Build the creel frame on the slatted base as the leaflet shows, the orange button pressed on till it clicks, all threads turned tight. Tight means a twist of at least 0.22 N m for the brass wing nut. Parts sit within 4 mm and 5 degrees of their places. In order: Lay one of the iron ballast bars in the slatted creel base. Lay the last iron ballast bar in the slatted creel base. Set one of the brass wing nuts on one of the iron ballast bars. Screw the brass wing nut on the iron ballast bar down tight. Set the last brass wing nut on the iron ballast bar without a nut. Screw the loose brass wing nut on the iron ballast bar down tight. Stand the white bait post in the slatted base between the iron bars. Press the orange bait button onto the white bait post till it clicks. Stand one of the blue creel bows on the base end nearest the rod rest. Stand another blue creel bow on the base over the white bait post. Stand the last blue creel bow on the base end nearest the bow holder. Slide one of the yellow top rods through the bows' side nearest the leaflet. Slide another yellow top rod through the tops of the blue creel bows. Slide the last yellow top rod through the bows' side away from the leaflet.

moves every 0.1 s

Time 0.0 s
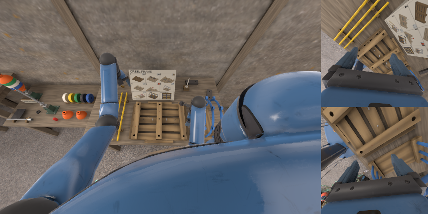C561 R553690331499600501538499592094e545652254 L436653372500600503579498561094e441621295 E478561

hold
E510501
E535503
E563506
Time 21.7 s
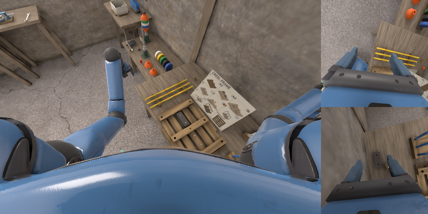C563 R704656299524587456412500452071e621610285 L442652383500597523581487557094e445634301 E500563

R500526500e499521500 L500526500e500522498
R500523500e500520500 L500523500e500521499
R500521500e500520500 L500521499e500521499
R500520500e500521500 L500520499e500521500
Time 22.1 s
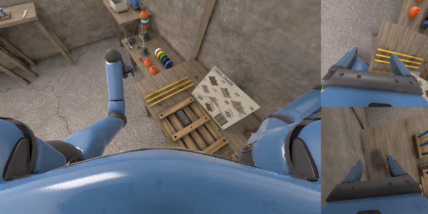C563 R704658299524587456412500452071e621610285 L442653383500597523581487557094e445634300 E500563

R500520499e500522500 L500520500e500521500
R500520499e500521500 L500520500e500521500
R500521500e500521500 L500521500e500521499
R500520500e500521500 L500520500e500520500
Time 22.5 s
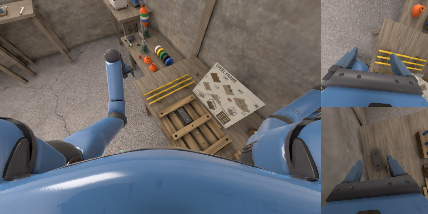C563 R704658299524587456412500452071e620610285 L442653383500597523581487557094e445635300 E500563

R500519500e500520500 L500520500e500520500
R499518500e500520500 L500519499e500520500
R499519500e500520500 L500519499e500520500
R500521500e500520500 L500520500e500520500
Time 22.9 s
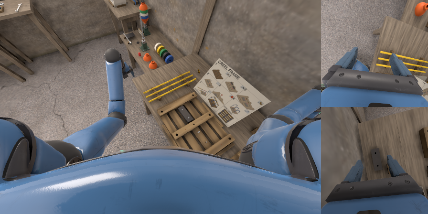C563 R704658299524587456412500452071e620610285 L442653383500597523581487557094e445635300 E500563

R500521499e500520500 L500521500e500520500
R500518500e500520500 L500519500e500519500
R500518500e500519500 L500518500e500519501
R500519500e500520500 L499519500e500520500
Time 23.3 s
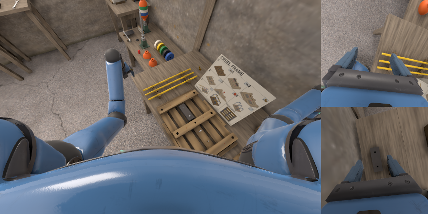C563 R704658299524587456412500452071e620611285 L442653383500597523581487557094e445636300 E500563

R500520500e500520500 L499519499e500520500
R500519500e500520500 L500519499e500520500
R500519500e500520500 L500519500e500520500
R500519499e500520500 L500519500e500520501
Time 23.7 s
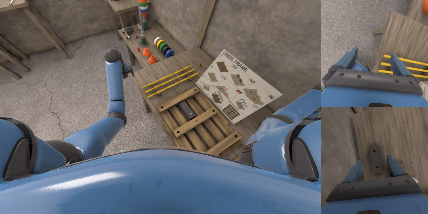C563 R704658299524587456412500452071e620610285 L442653383500597523581487557094e445635300 E500563

R500517499e500520500 L500517500e500519501
R500513500e500519500 L500513500e500517503
R500508500e500512500 L500508500e500511502
hold
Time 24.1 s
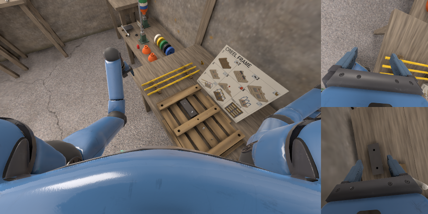C563 R704656299524587456412500452071e621611285 L442651383500597523581487557094e445635301 E500563

hold
hold
hold
hold
R499518501500499500500
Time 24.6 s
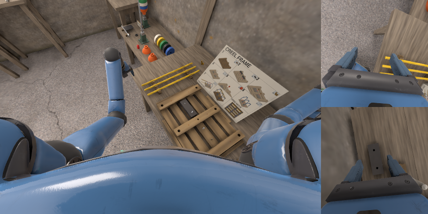C563 R704656299524587456412500452071e621611285 L442651383500597523581487557094e445635301 E500563

R499533502
R500526501500499500500
R500511501
hold
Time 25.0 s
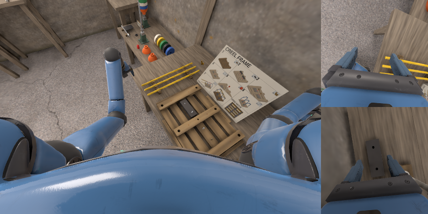C563 R704666299524587456413500451071e620612285 L442651383500597523581487557094e445635301 E500563

hold
R500500500
hold
hold
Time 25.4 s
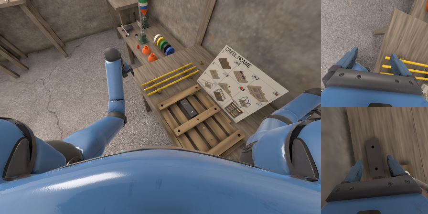C563 R704667299524587456413500451071e620612285 L442651383500597523581487557094e445635301 E500563

hold
R502507497
R503515495
R504519494
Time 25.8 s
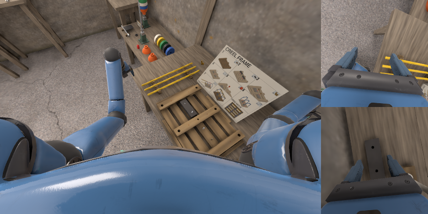C563 R704670298524587456413500451071e621611285 L442651383500597523581487557094e445635301 E500563

R504519494500499500500
R503518494
R503516494500500500460
R502510496500500500460
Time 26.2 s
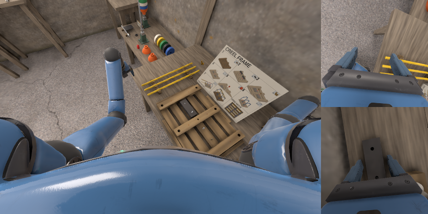C563 R706679295524586456413500451071e623608284 L442651383500597523581487557094e445635301 E500563

R500504499500500500460
hold
R500500500501500500460
R500500500500500500460
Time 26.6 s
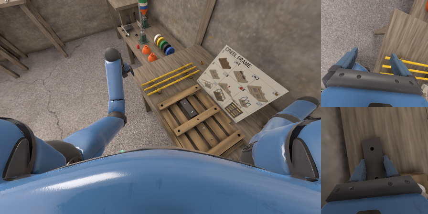C563 R706679295525587456413500451050e623608284 L442651383500597523581487557094e445635301 E500563

R500500500500500500490
R500500500500500500490
R500500500500500500490
hold
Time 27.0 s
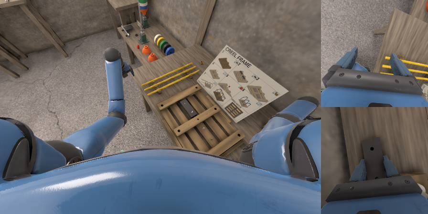C563 R706679295525587456413500451050e624608284 L442651383500597523581487557094e445635301 E500563

hold
hold
R500487500
R501474499500501499500
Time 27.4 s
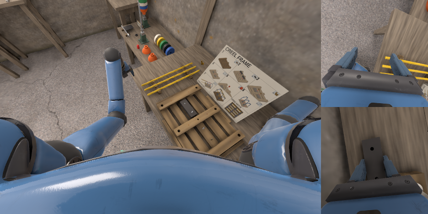C563 R705679295524587456413499451050e622609284 L442651383499597523581487557094e445635301 E500563

R505464498500505495500
R504459495500509491500
R505463492500514487500
R507471489499517484500
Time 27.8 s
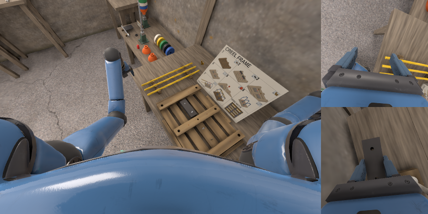C563 R708663292529583452407513466050e621613283 L442651383499597523581487557094e445635301 E500563

R508475489500518483500
R507475489501519482500
R506473490501518481500
R505470492501517481500
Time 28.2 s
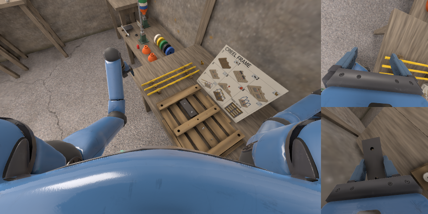C563 R711654287536575444408539494050e619613282 L442651383499597523581487557094e444635301 E500563

R503465496502515481500
R503459501504513479500
R500454505505512478500
R498450507506511478500
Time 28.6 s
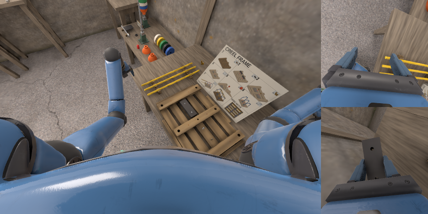C563 R713636288546566440426566515050e618615284 L442651383499597523581487557094e444635301 E500563

R493447511507509479500
R489447515507506480500
R485454521506502483500
R481463527505498487500
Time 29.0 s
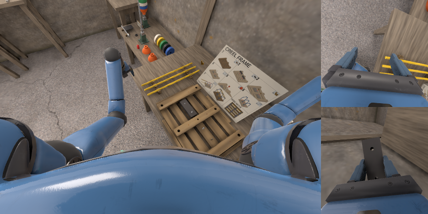C563 R708617296559558444447580528050e614616288 L442651383499597523581487557094e444635301 E500563

R478471534503494492500
R475478541502490495500
R472485547500486498500
R469490550497484500500
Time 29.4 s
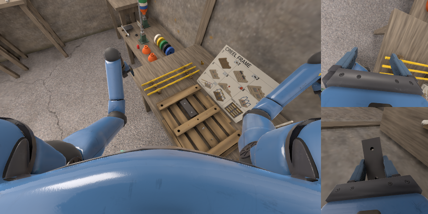C563 R698610313569556455448582522050e607619294 L442651383499597523581487557094e444635301 E500563

R466491550496483501500
R464491549497482501500
R462491548497482500500
R460492546496482499500
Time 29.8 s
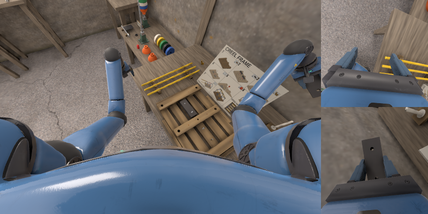C563 R681607338579555474443582500050e597621301 L442651383499597523581487557094e444635301 E500563

R457492544496482499500
R458491539497483500500
R474493523498489500500
R491495506
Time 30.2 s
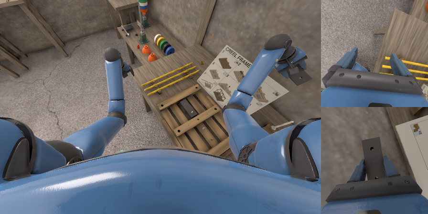C563 R668605352583555488444581485050e588623304 L442652383500597523581487557094e445635300 E500563

hold
hold
hold
R498496499500500498500
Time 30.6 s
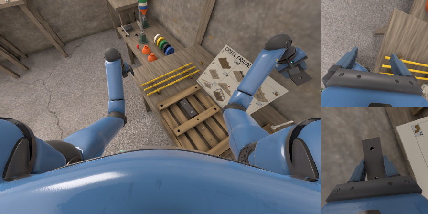C563 R668606351583555488444581485050e587623305 L442651383499597523581487557094e444635301 E500563

R487494508500496498500
R467492524498488498500
R452490534496483498500
R446490534496482498500
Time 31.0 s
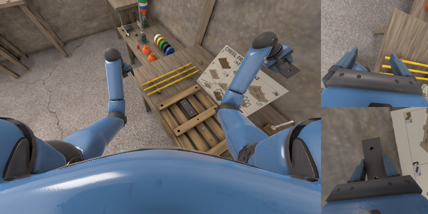C563 R653604363584554502449581472050e581625306 L442651383499597523581487557094e444635301 E500563

R445490531497481498500
R445490528497481497500
R444490526497481497500
R443490523496481497500
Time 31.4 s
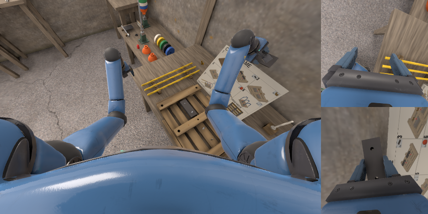C563 R629601376582552524462580454050e569628307 L442651383499597523581487557094e444635300 E500563

R442489520497481496500
R440489517497481496500
R439491513497481496500
R439494510497481496500
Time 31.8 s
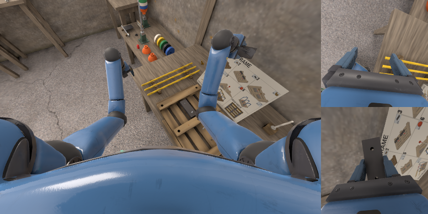C563 R603599383575550544482579441050e558630306 L442652383499597523581487557094e445635300 E500563

R441498506496482496500
R442504502494482496500
R443510499493482496500
R446515495492483496500
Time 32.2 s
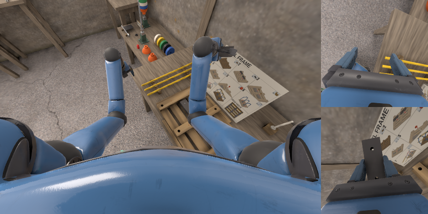C563 R577603384563552558504572431050e548634302 L442651383500597523581487557094e445635300 E500563

R448521491490483496500
R450527487489484497500
R453532483488484497500
R456535479487484496500
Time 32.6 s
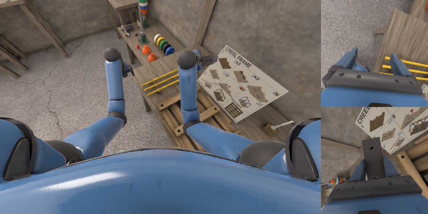C563 R558614380552559562522560423050e542639292 L442652383500597523581487557094e445635300 E500563

R457536475486484495500
R458536472486484495500
R460535469486483495500
R463535465485482495500
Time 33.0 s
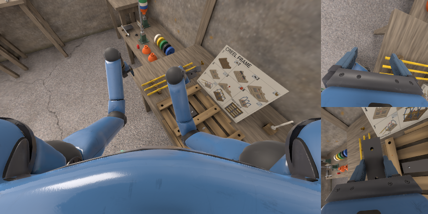C563 R540631368541569559546540421050e540645280 L442651383500597523581487557094e445635300 E500563

R466535462485482494500
R468534459485482494500
R472530461487484494500
R479524467489487495500
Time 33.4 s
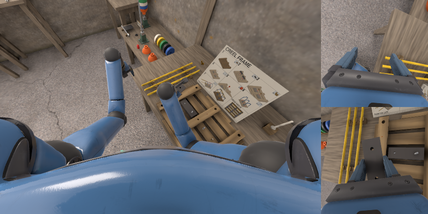C563 R525649350532579552571516431050e541649268 L442651383500597523581487557094e445635301 E500563

R488515477493491496500
R495505489497496498500
R499498496
hold
